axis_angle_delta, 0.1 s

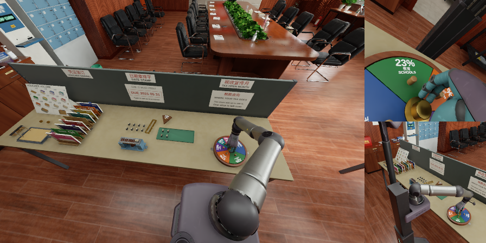R 521 -170 854, 1 0 -100, -98 18 -1, 38, tips 16 21 125, 24 73 126, 6 74 125, -10 41 62, -22 40 55. Base. Head 8 51. Camera 19 163 1756, 62 9 -78, 14 -99 0

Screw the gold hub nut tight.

position: 0.0 0.1 0.2; rotation: -0.01 0.01 1.00 35.0; gripper: 3.8; thumb: 0.0 0.0 0.0; index: -0.1 0.0 0.0; middle: 0.0 -0.1 0.0; ring: 0.0 0.0 0.3; little: 0.0 0.0 0.2
base: 0.0 0.0 0.0
head: -0.1 0.0
